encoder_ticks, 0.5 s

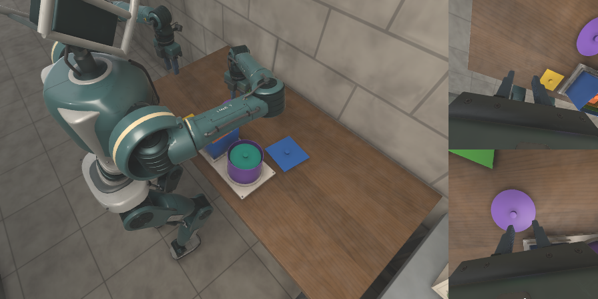R joints 94 14 -105 82 -84 77 60, 482 -21 87, -1 0 -100, 13 -99 0, 37. L joints 85 61 -77 133 -85 98 -100, 329 216 178, 0 0 -100, 15 -99 0, 37. Torso joints 375. Base. Camera -16 -582 811, 34 45 -83, 78 -62 -2
3114,2202,850,2986,1096,2921,2729,37,3019,2745,1176,3557,1077,3164,913,37,375,0,0,2048

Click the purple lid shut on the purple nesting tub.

3076,2143,841,2916,1078,2898,2725,37,3016,2776,1181,3553,1077,3167,878,37,375,0,0,2048
